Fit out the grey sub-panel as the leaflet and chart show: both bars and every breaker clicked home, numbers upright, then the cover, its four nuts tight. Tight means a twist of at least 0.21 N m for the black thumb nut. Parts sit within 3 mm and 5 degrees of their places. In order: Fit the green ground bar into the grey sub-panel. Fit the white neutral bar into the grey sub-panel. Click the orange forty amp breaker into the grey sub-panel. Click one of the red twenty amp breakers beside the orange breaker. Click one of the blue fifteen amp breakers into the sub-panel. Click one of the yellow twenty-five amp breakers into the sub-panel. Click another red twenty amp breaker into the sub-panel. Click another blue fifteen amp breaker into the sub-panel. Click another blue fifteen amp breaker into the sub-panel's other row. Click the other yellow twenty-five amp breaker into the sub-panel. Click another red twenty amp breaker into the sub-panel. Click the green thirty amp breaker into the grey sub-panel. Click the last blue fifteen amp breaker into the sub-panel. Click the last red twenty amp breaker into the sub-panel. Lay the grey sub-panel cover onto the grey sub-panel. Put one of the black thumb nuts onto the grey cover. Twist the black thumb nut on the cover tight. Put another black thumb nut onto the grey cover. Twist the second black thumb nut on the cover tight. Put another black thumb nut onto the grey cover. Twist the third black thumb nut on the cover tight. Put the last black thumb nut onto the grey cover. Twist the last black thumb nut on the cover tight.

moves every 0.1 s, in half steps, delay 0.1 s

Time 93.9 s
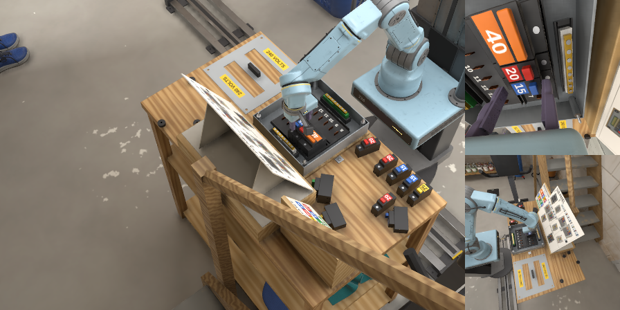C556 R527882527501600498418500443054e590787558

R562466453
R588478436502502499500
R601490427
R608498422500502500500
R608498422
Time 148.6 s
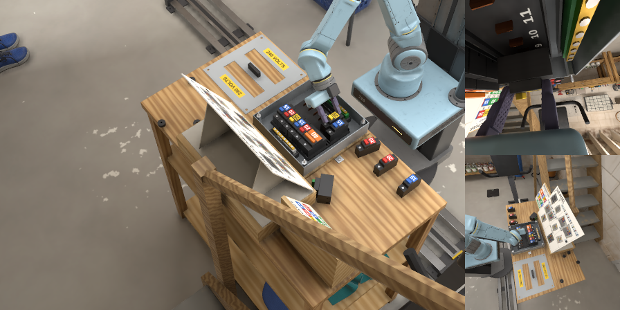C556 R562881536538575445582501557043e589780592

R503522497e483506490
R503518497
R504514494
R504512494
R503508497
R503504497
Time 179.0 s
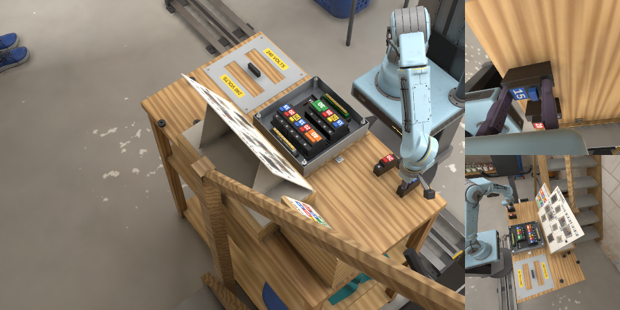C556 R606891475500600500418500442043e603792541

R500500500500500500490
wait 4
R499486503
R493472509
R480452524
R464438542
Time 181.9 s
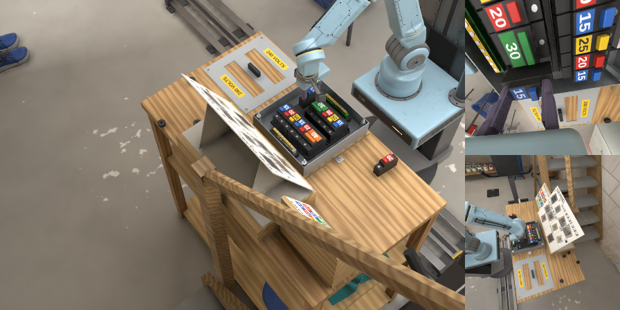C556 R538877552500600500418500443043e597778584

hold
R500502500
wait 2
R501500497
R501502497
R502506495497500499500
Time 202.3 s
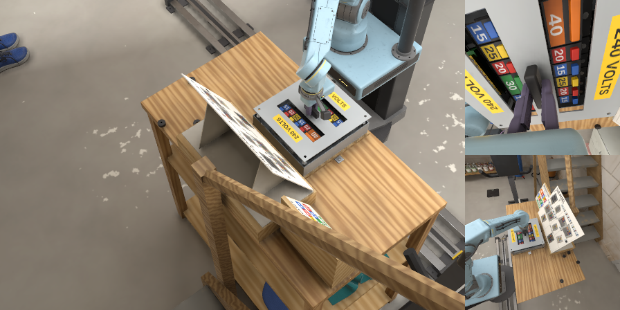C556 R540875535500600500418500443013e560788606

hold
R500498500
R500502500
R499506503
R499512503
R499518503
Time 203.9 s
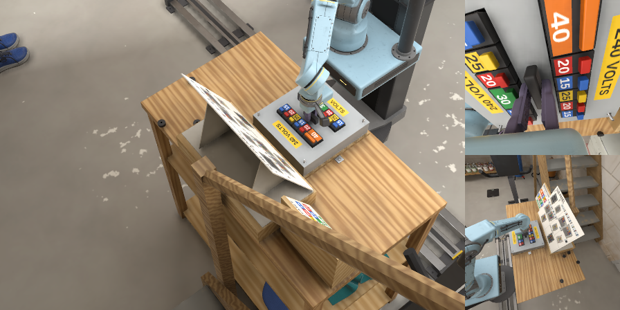C556 R539884535500600501418501443020e558790603

hold
R500494500
R499488498
R496472500
R491454504
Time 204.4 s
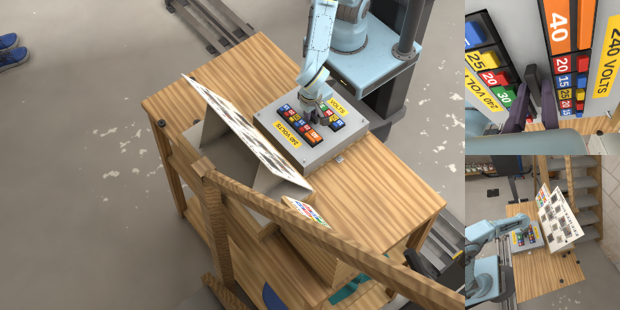C556 R539882535500600501418501442018e559790603

R475450513498496501511
R453462527500492500500
R424484542500490500519
R403506553500486500500
R391522561500482500500e448506527
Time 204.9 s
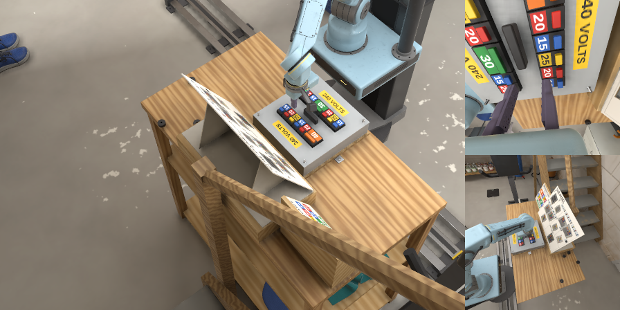C556 R526873543500600500422500437040e557787610

R386528565500482500500e441510526
R385528566500484500500e442514523
R386528565501484502500e442520521
R386528565501482502500
R386528565500482500500
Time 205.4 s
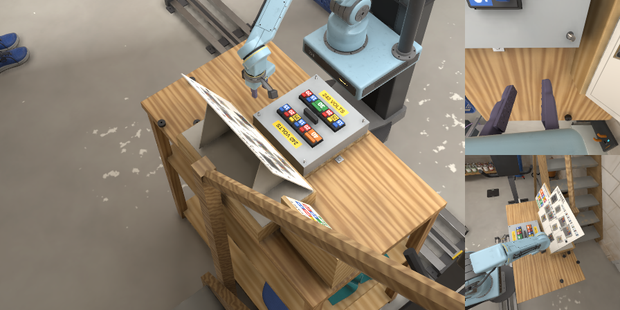C556 R495880560500600500434500425039e542790616

R387526562500484500500
R386528563501484502500
R386528565501482502500
R388528564500482500500
R392526562500484500500
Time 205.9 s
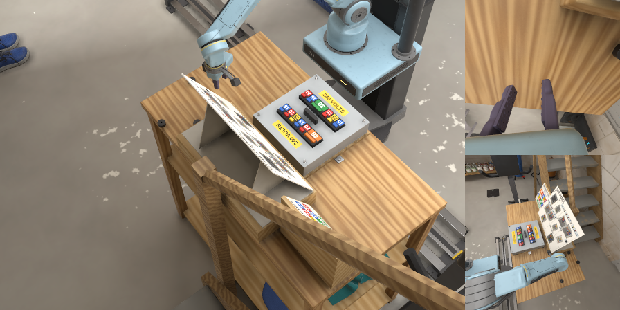C556 R463888578500600500448500415039e524800622

R400524557500486500500e437552525
R420518546501488502500e449546522
R444514531501492502500
R471508515500494500500
R488502507
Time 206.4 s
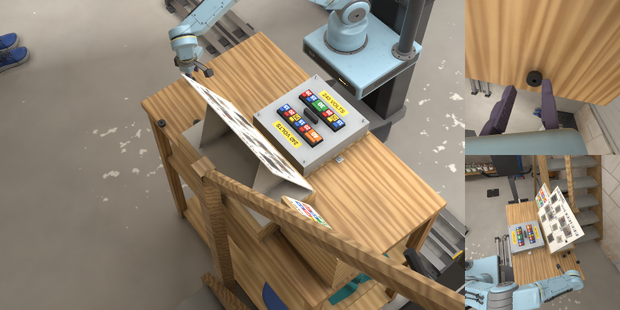C556 R442893590500600500458500409039e509812628

hold
hold
hold
hold
R499506498
R498514496
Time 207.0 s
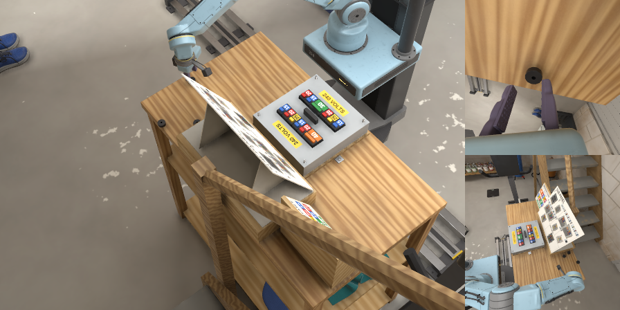C556 R441893591500600500458500409039e508814629

R498524496
R499528498
R501526502
R502520504
R502512505
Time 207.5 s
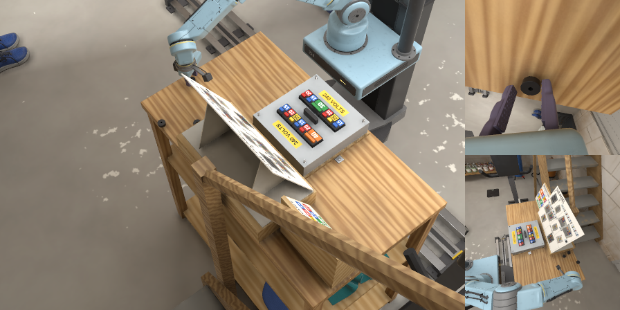C556 R441900591501600500458500409039e506816628

R502506504
R501500502
hold
R500500500501500502460
hold
R502500499
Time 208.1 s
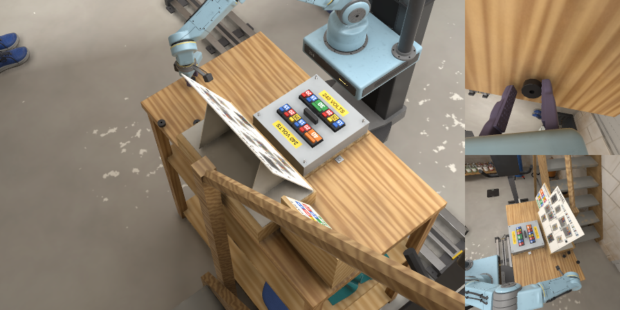C556 R441901592500600500458500409038e506816628

hold
hold
hold
hold
hold
R502490504
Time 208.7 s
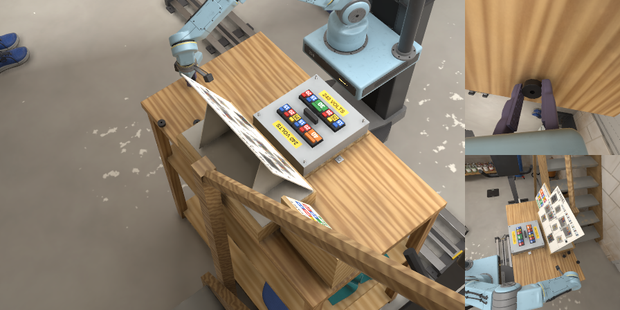C556 R441901591500600500458500409026e506816628

R508480509
R523474527
R538474542
R555478552499490498500
R565486550499476498500
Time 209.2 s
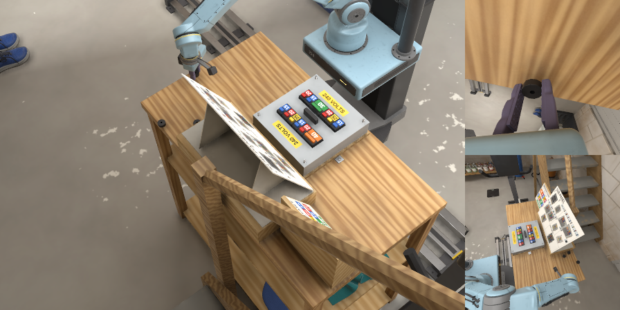C556 R446896597499600500458500409026e511808632

R564488522500454500500
R558486488502432499500e527470521
R551484458502412499500e516484511
R545482443502402499500e511492500
R546480434500398500500e508494494
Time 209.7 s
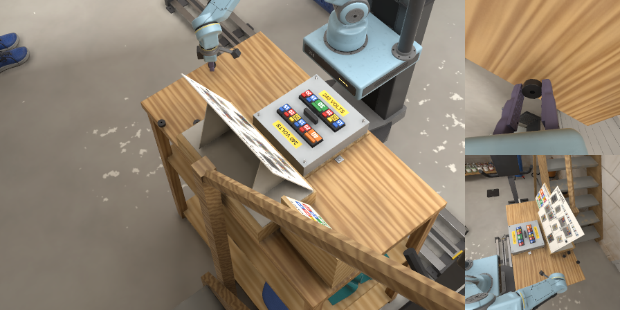C556 R463892599500600500509500400026e520798640

R545480432500396500500e506496493
R546480434500398500500e503500492
R546480434500398500500
R546480434500396500500
R546480434500396500500
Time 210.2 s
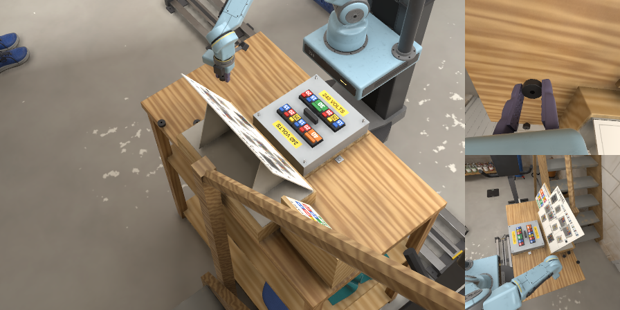C556 R475886581500600500588500453026e521797637

R544480435500396500500
R546480434500396500500
R546482434500398500500e490514478
R544480437500398500500e490516476
R545480437500396500500e492516471
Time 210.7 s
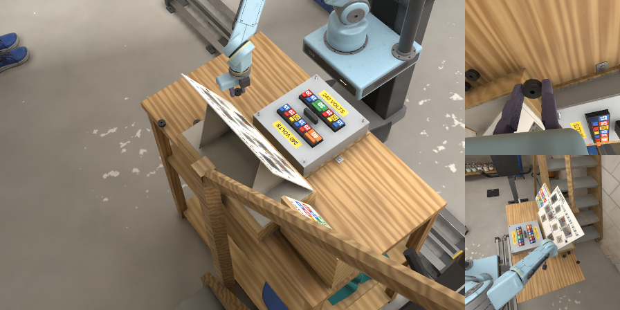C556 R488880563500600500588500548026e520800632

R544482437500400500500e495516467
R537490445500414500500e495516467
R529498457500430500500e494516472
R520506472500452500500e494514481
R511508484500476500500
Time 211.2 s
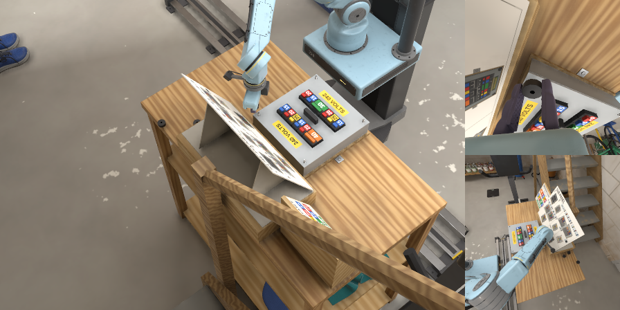C556 R498877547500600500520500598026e519804623

R504504494500490500500
hold
hold
hold
R500502500
R500504500
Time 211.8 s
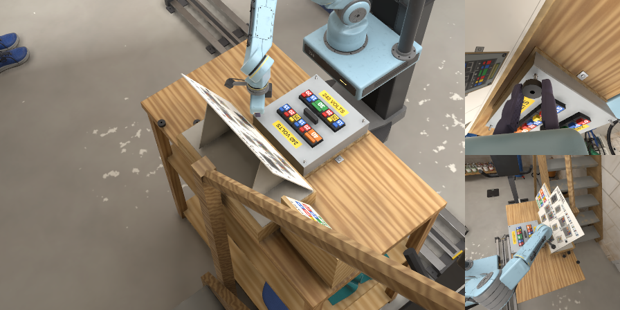C556 R500878545500600500508500600026e518805622

R501506502
R501508502
R501512502
R500516500
R500514500
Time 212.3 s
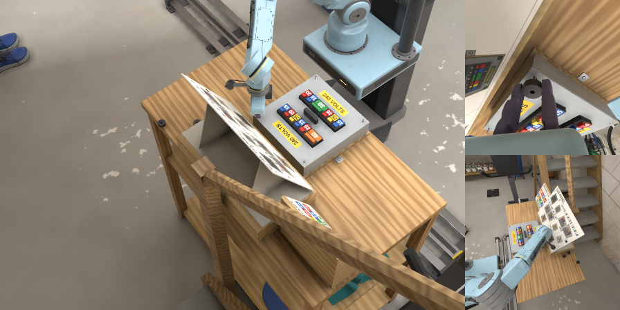C556 R500880545500600500509500600026e517806622

R502514499
R500510500
R501506497498504501500
R504506498498528501500
R507506497500556500500
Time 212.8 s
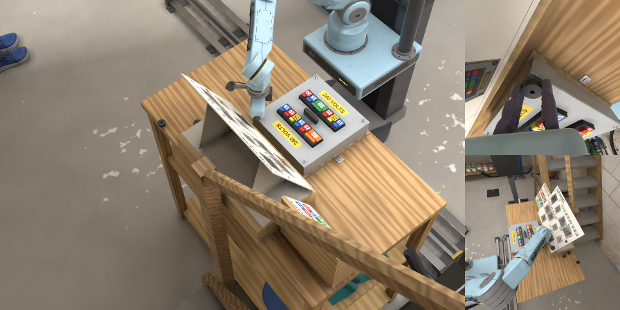C556 R500883545500600500513500599026e517806621

R508506494500580500500e536476478
R510506493497596499500e550468469
R509504490500604500500e541478473
R508504488500606500500
R505504487498606501500
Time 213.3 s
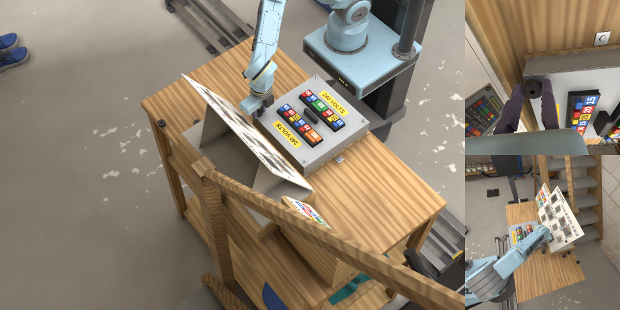C556 R502883544500600500582500557026e526801616

R503504486497606499500
R501504487497606499500
R498504486500610500500
R496504486499610498500
R494504487497610499500
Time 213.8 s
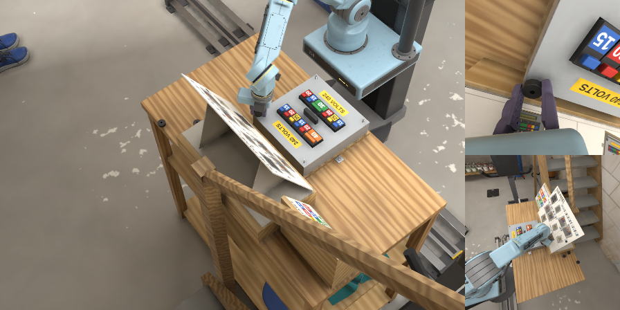C556 R503883541500600500592500460026e532799610

R491504489499610498500
R490504491499610498500e512504482
R489504494497612499500
R488504497497612499500
R488504498497612499500
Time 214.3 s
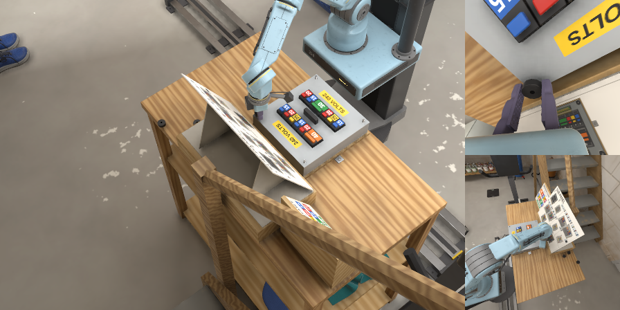C556 R500883539500600500512500401026e537799604

R489504500497612499500
R491504504497612499500
R492504506497612499500
R494504507497598499500
R496504506498578501500
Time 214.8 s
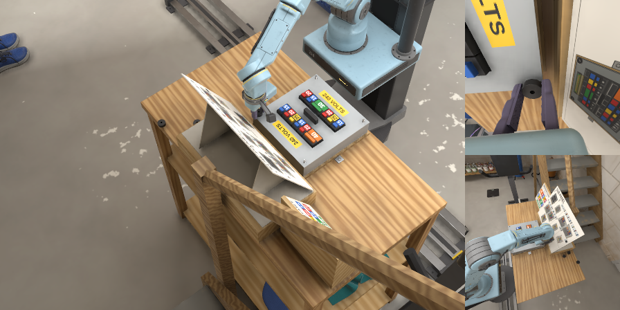C556 R497883540500600500421500439026e543799599

R499504503498550501500
hold
hold
R501504497500502500510
hold
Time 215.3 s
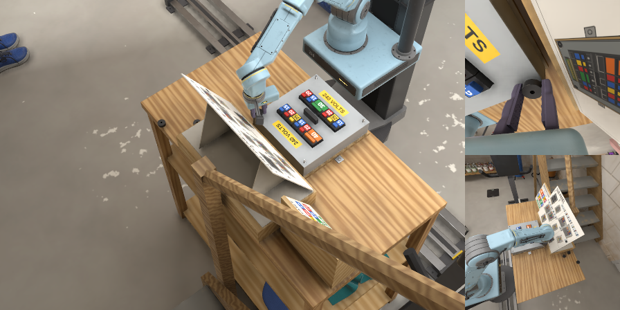C556 R496883541500600500406500465026e545799598

hold
hold
hold
R499500498500482500500e490500507
R495498493500460500500
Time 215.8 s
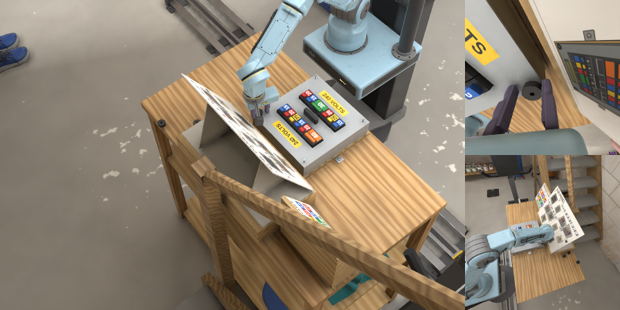C556 R496883541500600500407500464037e545799598

R498498490500430500500
R506500489500402500500
R513500490501388502500
R516500491501386502500
R517498495500386500500
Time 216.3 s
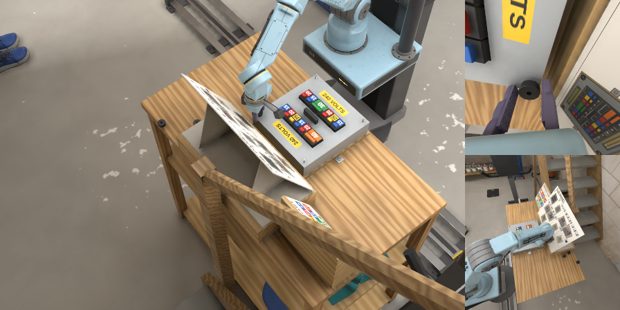C556 R498883538500600500463500407037e540800600

R515500500500388500500
R517500504501386502500e480498524
R516500506501384502500
R514500511500386500500
R512500512502392499500
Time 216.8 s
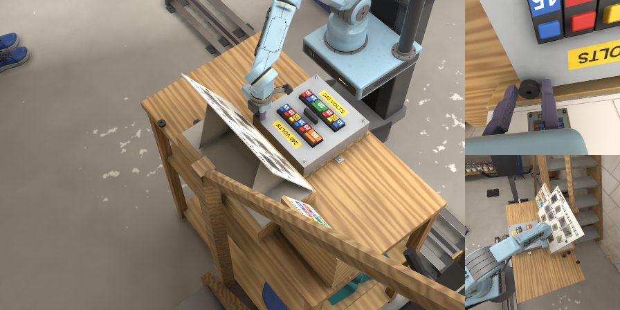C556 R502883539500600500566500424037e535799606

R508500514501390502500
R505502515501392502500
R501500517500394500500
R498502516502394499500e473506527
R494500516501396502500e472508525
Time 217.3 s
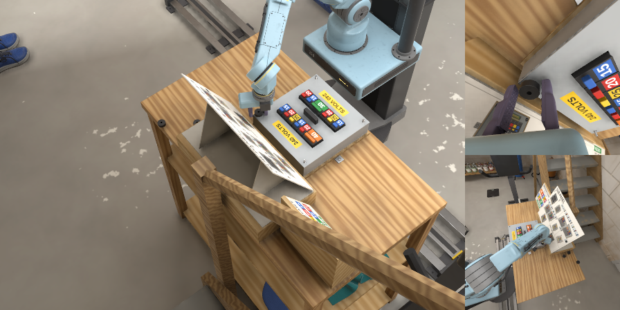C556 R504883543500600500598500518037e531799613

R493500514500398500500
R491500510502400499500
R488502503500420500500
R488500498500442500463
R492500497500470500500
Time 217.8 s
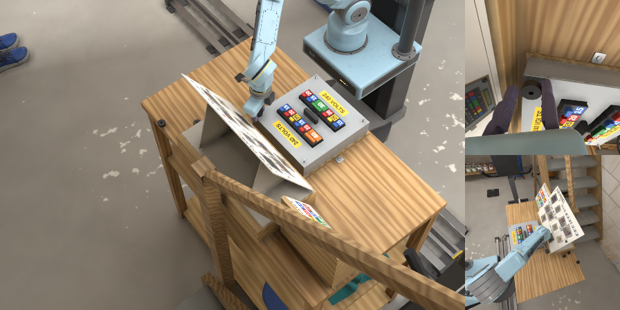C556 R501883545500600500549500587037e524801618

hold
hold
hold
hold
R497500499500506500500
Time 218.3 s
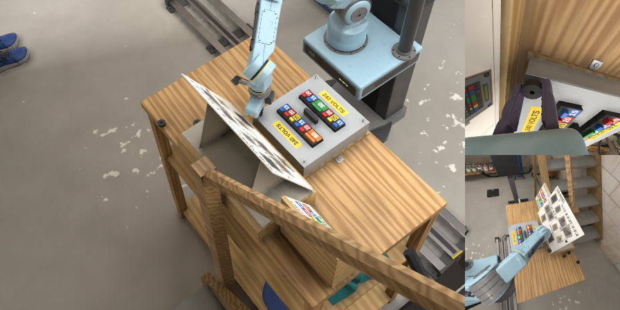C556 R501883545500600500542500591026e523802618

R498500496498526501500
R502500495498552501500
R503500492500580500500
R504500489498598501500
R502500488498606501500e520492485
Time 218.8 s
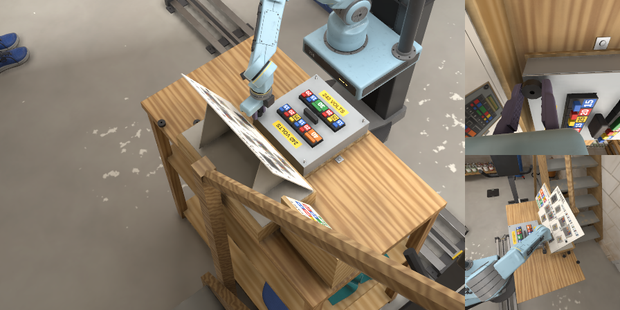C556 R502883544500600500577500563026e525801616

R500500489498608501500e519496483
R497500488498608501500e522494480
R497500488498610501500e521494478
R493500490500612500500
R492500491500612500500
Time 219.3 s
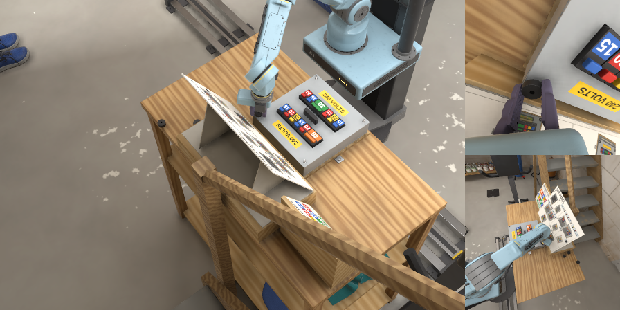C556 R503883541500600500595500468026e531799611

R490500491500612500500
R489500494498612501500
R488500497498610501500
R487500499499614498500
R487500501497616499500
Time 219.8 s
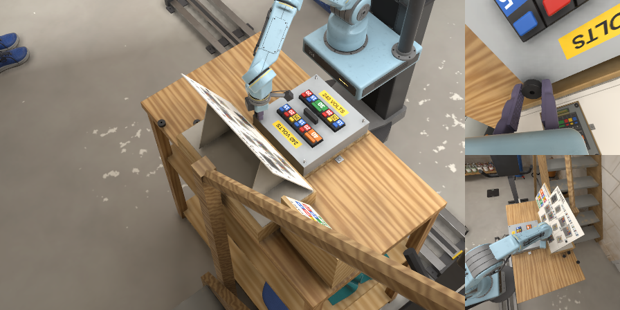C556 R500883539500600500519500402026e537799605

R488500503497616499500
R490500507497616499500
R491500508497616499500e518498490
R492500508500604500500e514498492
R496500506500580500500
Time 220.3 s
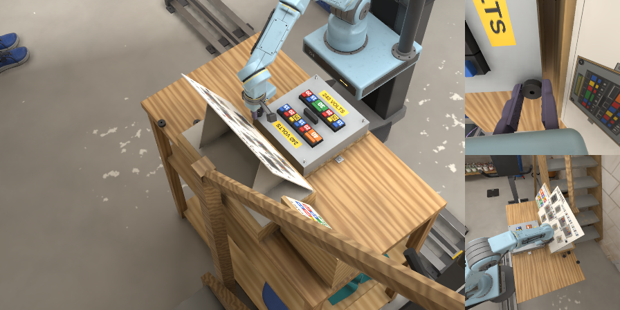C556 R497883540500600500422500438026e542799600

R500500504500550500500
R501500502500522500500
R502500499500506500500
hold
hold
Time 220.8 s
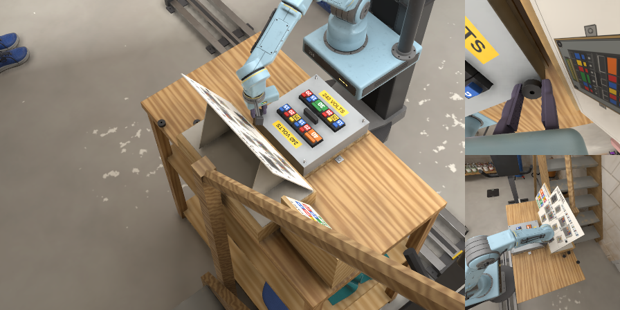C556 R496883541500600500406500466026e544798599

R501500497500498500510
R501500497500498500509
hold
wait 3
R502500499
hold
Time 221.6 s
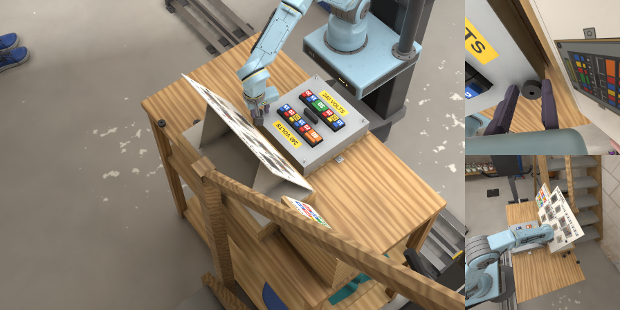C556 R496883541500600500406500465036e544799599

R499500498500490500500
R497500493500468500500
R496500491500440500500
R502500490500410500500
R510500489500392500500
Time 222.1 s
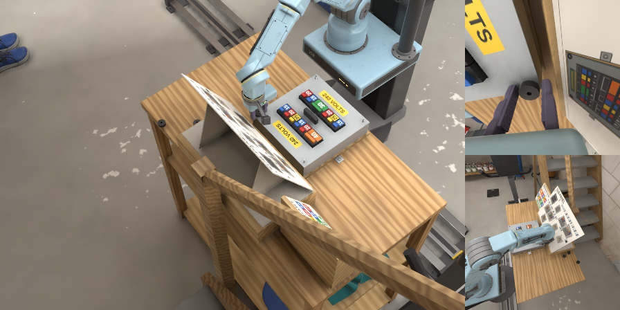C556 R496883539500600500423500436036e542799599

R514500492501388502500
R515500495501386502500
R517498499500386500500
R518500501500386500500e479500522
R516500506501386502500e480500524
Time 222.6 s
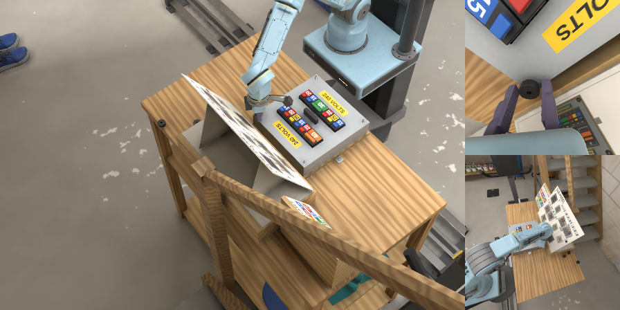C556 R500883538500600500521500402036e538799603

R515500509501386502500e482498523
R512500512501390502500
R508500514500390500500
R507500516502390499500
R503502516503392501500
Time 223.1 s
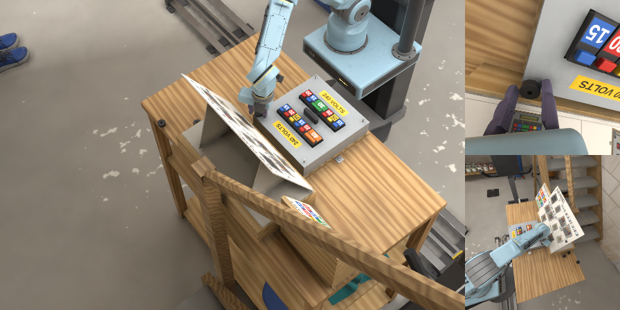C556 R504883541500600500596500471036e533799610

R498502516501394502500
R496500515500396500500
R493500514500396500500e470510526
R490500513500398500500
R488500507502414499500
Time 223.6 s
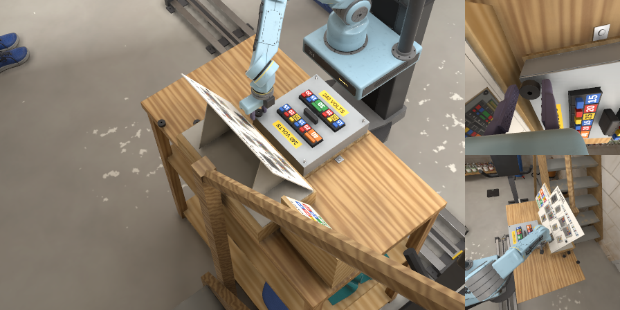C556 R503883545500600500575500566036e526800616

R488500498500434500464
R493502494500462500500
hold
hold
hold
